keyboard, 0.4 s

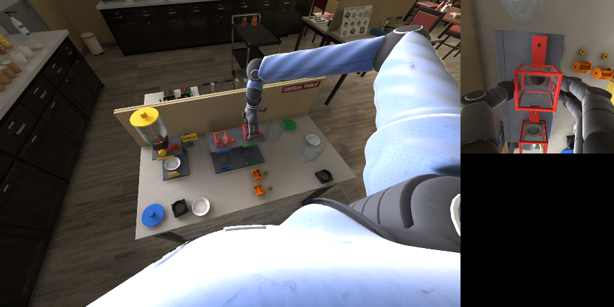R 114 698 631, 1 100 -1, 26 -1 -97, 64, tips 0 -44 176, 15 43 178, -15 43 178. Base. Head -15 56. Camera 936, 0 83 56, 100 0 0

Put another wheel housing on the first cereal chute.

> a1 f2 x15
